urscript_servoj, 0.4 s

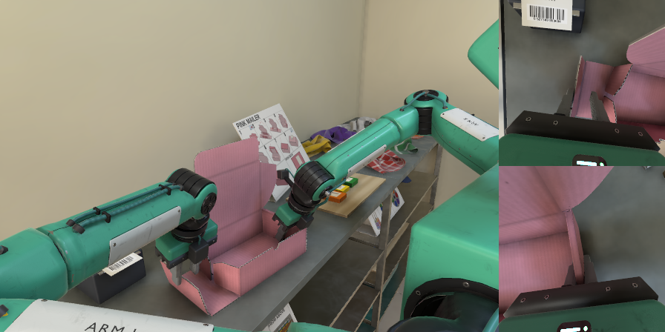R joints 106 34 -114 117 -114 67 -93, 589 -111 21, 47 2 -88, 5 -100 0, 9. L joints 104 49 -101 118 81 -77 76, 561 196 71, 31 -3 -95, 7 -100 6, 33. Torso joints 494. Base. Camera 19 464 501, 73 -60 -33, -65 -76 -4
servoj([1.8545, 0.5894, -1.9844, 2.0342, -1.9936, 1.1678, -1.6223]) # right
rq_move(234) # right
servoj([1.8154, 0.8509, -1.7617, 2.0667, 1.4222, -1.3505, 1.3220]) # left
rq_move(179) # left
set_torso([0.494])
set_base([0.000, 0.000, 0.0000])

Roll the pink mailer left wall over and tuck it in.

servoj([1.8420, 0.5817, -1.9966, 2.0441, -2.0575, 1.1720, -1.5675]) # right
rq_move(255) # right
servoj([1.8119, 0.8222, -1.7793, 2.0531, 1.4168, -1.3809, 1.3100]) # left
rq_move(180) # left
set_base([0.000, 0.000, 0.0002])
